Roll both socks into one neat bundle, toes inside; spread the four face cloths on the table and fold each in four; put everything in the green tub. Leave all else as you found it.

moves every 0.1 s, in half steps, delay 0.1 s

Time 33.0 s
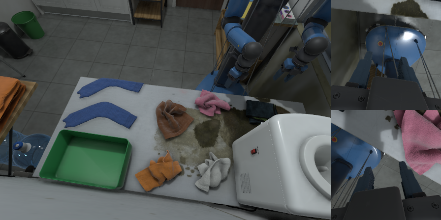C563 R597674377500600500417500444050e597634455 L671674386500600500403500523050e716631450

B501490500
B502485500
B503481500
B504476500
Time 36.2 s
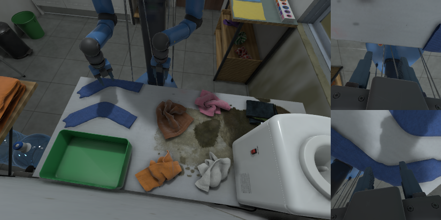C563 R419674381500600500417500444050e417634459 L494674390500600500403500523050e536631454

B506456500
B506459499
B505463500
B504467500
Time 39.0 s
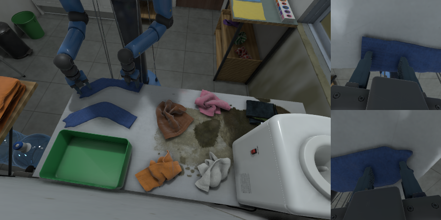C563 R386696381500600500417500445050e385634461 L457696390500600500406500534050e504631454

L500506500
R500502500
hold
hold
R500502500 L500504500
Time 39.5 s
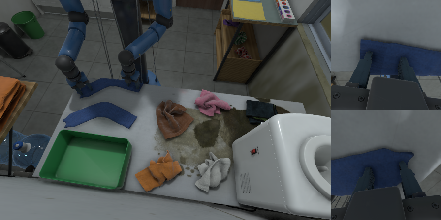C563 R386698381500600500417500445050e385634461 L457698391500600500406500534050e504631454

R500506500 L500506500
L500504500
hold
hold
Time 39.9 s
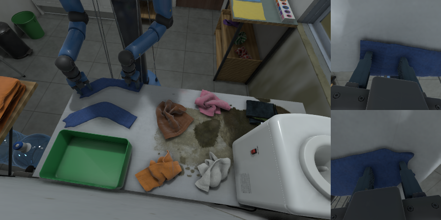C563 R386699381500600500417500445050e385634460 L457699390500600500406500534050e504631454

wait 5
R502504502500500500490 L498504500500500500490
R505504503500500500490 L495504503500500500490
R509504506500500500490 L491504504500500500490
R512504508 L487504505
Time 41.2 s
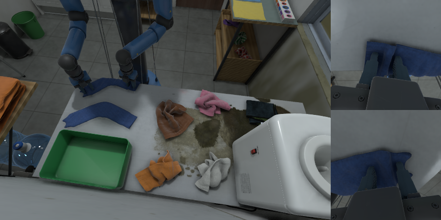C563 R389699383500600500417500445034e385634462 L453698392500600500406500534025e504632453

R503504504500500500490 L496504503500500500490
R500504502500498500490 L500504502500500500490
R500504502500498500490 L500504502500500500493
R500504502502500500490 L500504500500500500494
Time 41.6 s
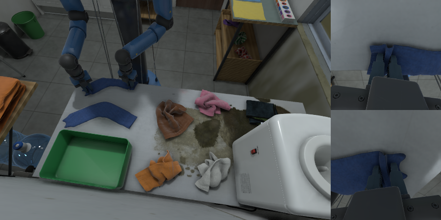C563 R389699383500600499417500444010e384633463 L452698392500600500406500534007e504632452

R500504500502500500495
R500504500500500500495
hold
hold
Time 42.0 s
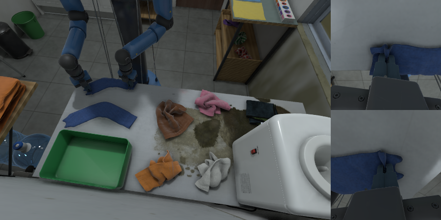C563 R389698383500600500417500445004e385634463 L452698392500600500406500535005e504632452

L500504500502500500490
R500504500500500500490
hold
R500500500 L502500500
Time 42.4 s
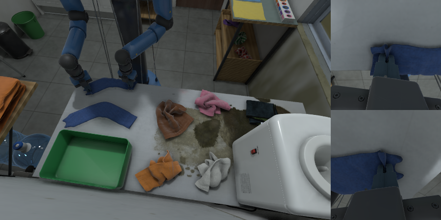C563 R389698383500600500417500445004e385633463 L452698392500600500406500535004e504632452

R500488498 L502488498
R498472492 L499472494
R498452488 L498452488
R497436486 L497438484
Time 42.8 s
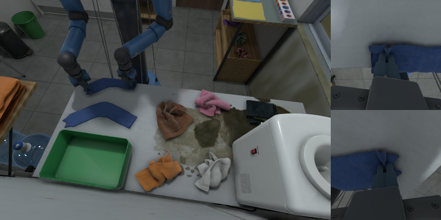C563 R389694382500600500417500444004e385634463 L452694391500600500406500535004e504632452

R497432484 L497432484
R497434482 L498434482
R497440474 L497440472
R495450466 L496448460500502500500
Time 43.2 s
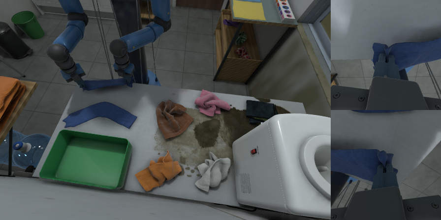C563 R389680378500600499417500444004e385634458 L452680387500600500406500534004e501633450

R493466456500506502500 L495466444500506500500
R492482451500508500500 L493482434500508498500
R493492446500508500500 L495492432500508498500
R493498446500508500500 L495498432500508500500
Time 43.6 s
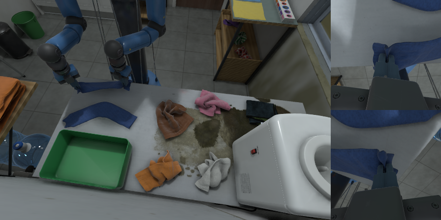C563 R387673369500600500415500448004e385634448 L450673375500600500408500539004e494634440

R494500448500508500500 L495500432498508500500
R494500448500508500500 L495498432498508500500
R493498446498508500500 L495498432500506500500
R494498450498508500500 L495500434500506500500
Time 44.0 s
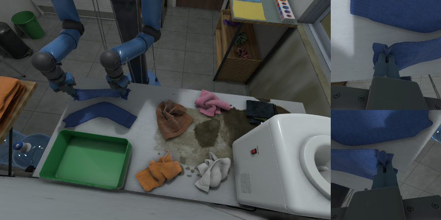C563 R385673355500600500411500454004e385632433 L449673357500600501410500544004e485633426

R494500460500506500500 L496500448498506500500
R497500472 L497500464498504500500
R499498486 L499500484
R500498498 L499498496
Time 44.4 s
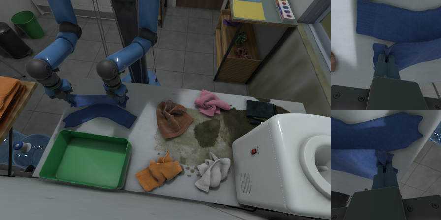C563 R384673349500600500410500456004e385630428 L448673349500600500412500547004e483632420

hold
R500500502500502500500
hold
R500500500
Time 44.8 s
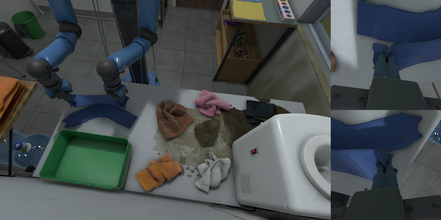C563 R384673349500600500410500457004e385630427 L448673349500600500412500547004e482632419

hold
R500500500 L500502500
R499510494 L499510494
R497520486 L497520486
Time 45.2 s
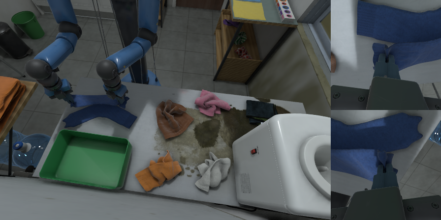C563 R384673349500600500410500457004e385630427 L448673349500600500412500547004e482632419

R496532478 L498530478
R497540472 L497540472
R497544472 L496544470
R497542472 L497542474
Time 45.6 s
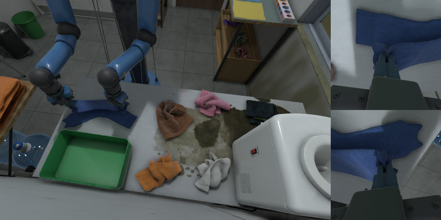C563 R384681344500600500410501457004e385629424 L447681344500600500412500547004e481631416

R496538478 L496536478
R497532482 L497532482
R497530486 L497530486
R497528486 L497528486
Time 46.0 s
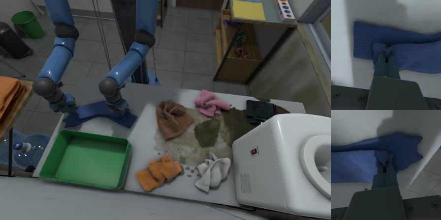C563 R383689339500600500410500457004e384627419 L447689339500600500412500547004e480630412

R497528486 L497528486
R498528488 L499528486
R498522490 L500522490
R498514492 L499516494
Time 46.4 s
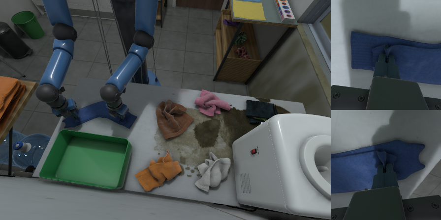C563 R382696336500600500410500457004e384625416 L446696336500600500412500547004e479628409

R499508496
L500502500
hold
hold
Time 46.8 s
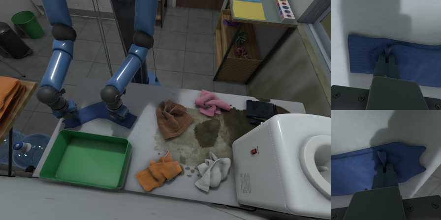C563 R382697335500600500410500457004e384625414 L446697336500600500412500547004e478628408

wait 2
R500502500500500500540 L502502500500500500540
R496502499500500500540 L505502497500500500540
R491500496500500500540 L509502494500500500540
R486500493500500500540 L513502493500500500540
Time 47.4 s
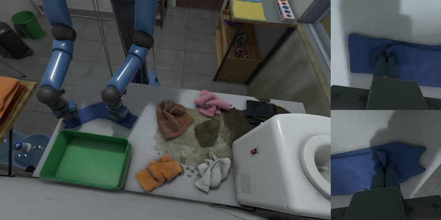C563 R381697335500600500410500457020e384624414 L447697335500600500412500547005e479628408

R484500491500500500530 L517502493500502500540
R484500491 L515500493500502500531
R487500494 L511500494
R491500498 L509500494
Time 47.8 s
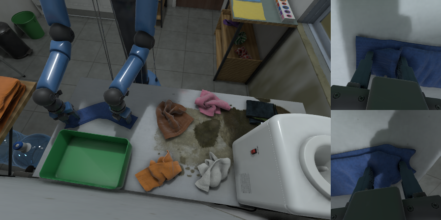C563 R378698333500600500410500457050e383623412 L450698333500600500412500548050e479628407

R496500499
L502498500
hold
L500500500
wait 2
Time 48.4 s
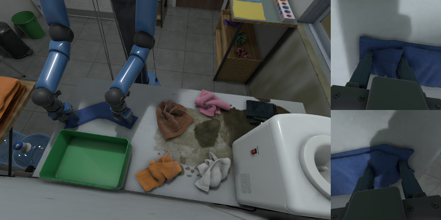C563 R377698333500600500410500457050e382623411 L451698333500600500412500548050e480628407

L505500497
L511500494
R500500498502500498500 L516500491
L522498489
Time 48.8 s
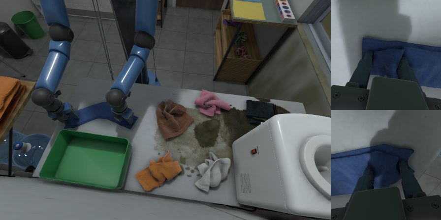C563 R377698333501600501410501457050e382623411 L453698332500600500412500548050e480628406

R498500500502500498500 L524498487
R498500502501500496500 L524500487
R498500500501500496500 L524500489
R498500500502500498500 L524498489
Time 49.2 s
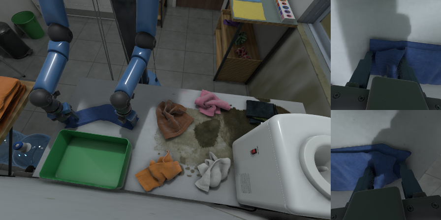C563 R377698333504600501410504457050e382623410 L458697329500600500412500548050e481627405

R498500500502500498500 L524494487
R500502500502500498500 L526488487
R500502500 L522472489
R500502500 L518456490
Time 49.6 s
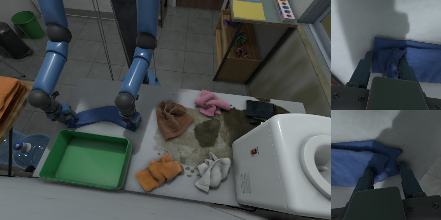C563 R377698333505600503410506457050e381622409 L463695326500600500412500548050e483627403

R500502500 L515458493
R500502500 L511470494
L505486497
hold
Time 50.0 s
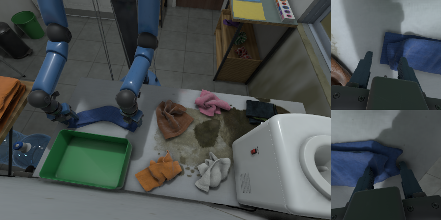C563 R377698333505600503410506457050e381622409 L466688325500600500412500548050e484627403

L500500500
hold
L502498500
L513490504494498501500
L526482507484496503500
L542476514476496505500
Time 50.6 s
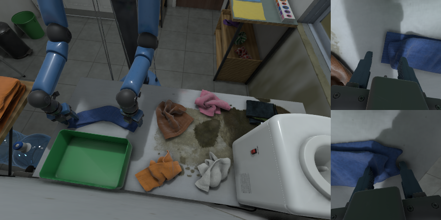C563 R377698333505600503410506457050e381622409 L467687325500600498412501547050e484627404

L554466518469496506500
L560462517467494507500
L562462516467494507500
L562464516466494505500
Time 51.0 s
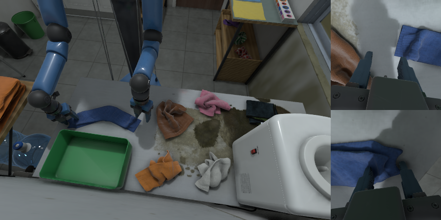C563 R377698333505600503410506457050e381622409 L478680328495597477410506543050e490632421

L564466516466494505500
L571470517467494507500
L576474515467494509500
L578478515467492511500
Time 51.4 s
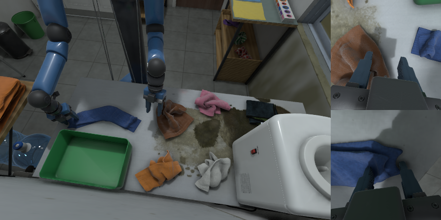C563 R377698333505600503410506457050e381622409 L493672332492588453408512537050e491634438

L576478513467492511500
L561482510473494507500
L544488508480496504500
L523494504
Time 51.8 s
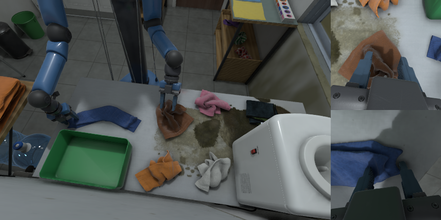C563 R377698333505600503410506457050e381622409 L508667335489574433405512529050e487633448

L506498501498498500500
hold
L500500500500500500500
L500500500
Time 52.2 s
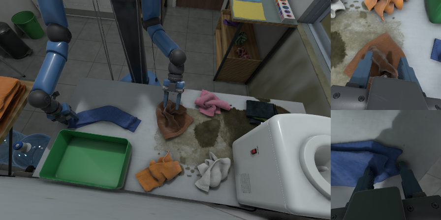C563 R377698333505600503410506457050e381622409 L512667335489571430405512528050e486633449

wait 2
R502502502500500500460
R505502503500500500460
R507502505500500498460
R511502506500500498460
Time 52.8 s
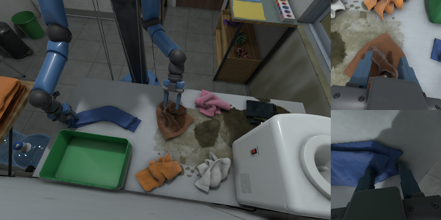C563 R378698333505600502410506457040e381622409 L511667335489571430405512528050e486633449

R511502506500500500468
R511502506
R509504504
R507504503
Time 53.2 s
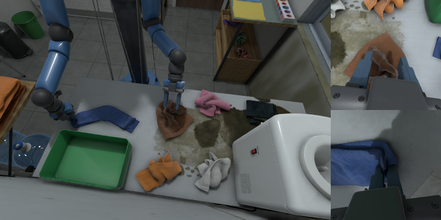C563 R380698334506600502410506457007e382623411 L512667335489571430405512528050e486633449

hold
hold
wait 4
R503500504499502506500
R505498503495504515500
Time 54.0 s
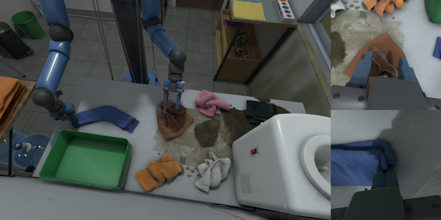C563 R380698334505600502410505457005e382623411 L511667335489571430405512528050e486633449

R504494501490504522500
R505488503487506529500
R507484503486508531500
R507486503486508531500
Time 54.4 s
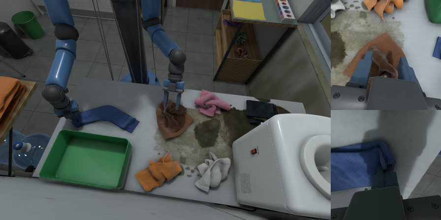C563 R381696335487599495409486461005e386626416 L511667335489571430405512528050e486633449

R507490503486506531500
R508492500488506533500
R509492502488506533500
R511492504488506533500
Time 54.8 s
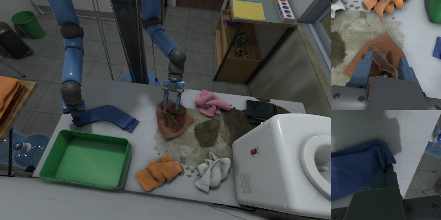C563 R383694335463592487414460468005e390627421 L511667335489571430405512528050e486633449

R511492504488504533500
R511492502488504533500
R513496504488506533500
R515498505490506533500
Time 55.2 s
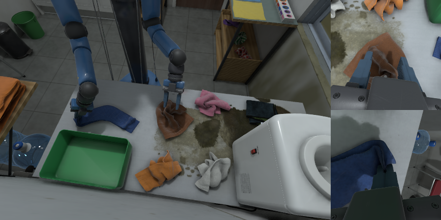C563 R386692336440578481426437476004e395627421 L511667335489571430405512528050e486633449

R517500505490504533500
R515502505490504531500
R513500504491502526500
R511500504493502518500
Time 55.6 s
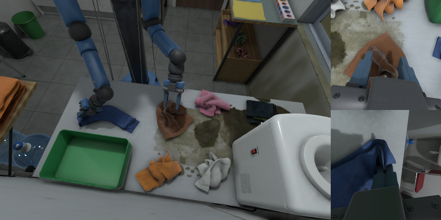C563 R389693337423560478442420483004e402624416 L512667335489571430405512528050e486633449

R507500503498502509500
hold
hold
hold
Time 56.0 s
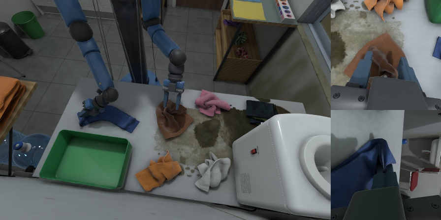C563 R390693337419555477447416485004e406621413 L511667335489571430405512528050e486633449

R505500503500500500512
R509502504
R509502502
hold
hold
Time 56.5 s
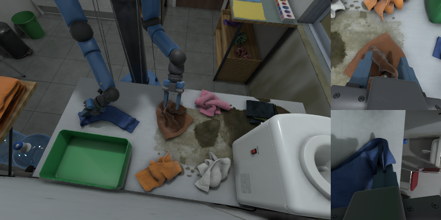C563 R392693338419555477447416485004e407621412 L512667335489571430405512528050e486633449

hold
hold
hold
hold
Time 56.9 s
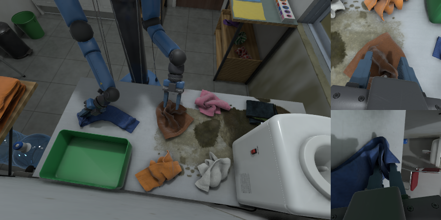C563 R392693338419555477447416485016e407621412 L511667335489571430405512528050e486633449

hold
hold
hold
hold
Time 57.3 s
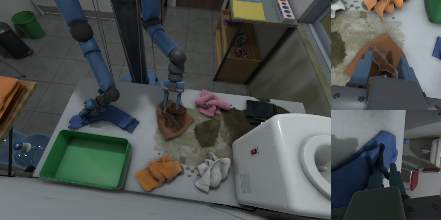C563 R392693338419555477447416485016e407621412 L512667335489571430405512528050e486633449

R504494501
R511488504
R520484506502500498500
R524482507501500496500
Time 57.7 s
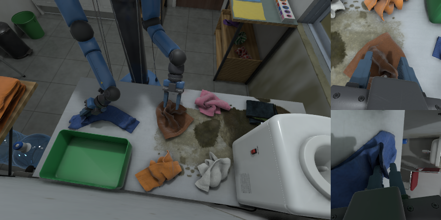C563 R393691338420555478447416485016e407621413 L511667335489571430405512528050e486633449

R519478504502500491500
R511478504504500487500
R502484502506500478500
R498488500508500470500
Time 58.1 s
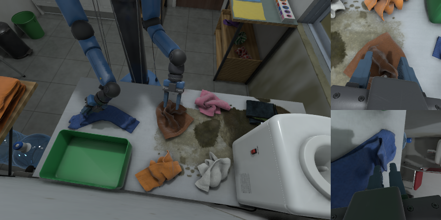C563 R397687339425562479440422483016e406623417 L512667335489571430405512528050e486633449

R496488499509500466500
R494486499509500466500
R494484499510500467500
R494484499510500467500
